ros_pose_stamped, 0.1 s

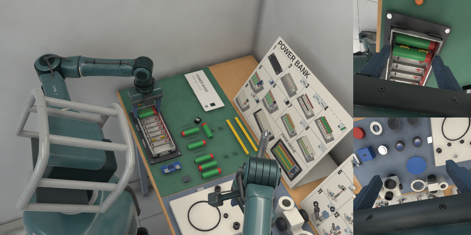R 376 -178 270, 0 0 -100, 0 100 0, 110. L 320 430 44, 0 1 -100, 100 0 0, 73. Base. Camera 85 -511 1125, 23 61 -76, 93 -36 -1
right_pose: {position: {x: 0.3764, y: -0.1784, z: 0.2702}, orientation: {x: 0.000, y: 1.000, z: 0.000, w: 0.000}}
right_gripper: {position: 0.1100}
left_pose: {position: {x: 0.3202, y: 0.4303, z: 0.0437}, orientation: {x: -0.706, y: -0.708, z: -0.002, w: 0.003}}
left_gripper: {position: 0.0728}
base: {forward: 0.0000, left: 0.0000, turn_left: 0.000}

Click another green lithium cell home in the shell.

left_pose: {position: {x: 0.3202, y: 0.4303, z: 0.0477}, orientation: {x: -0.706, y: -0.708, z: -0.002, w: 0.002}}
base: {forward: -0.0001, left: 0.0000, turn_left: 0.000}
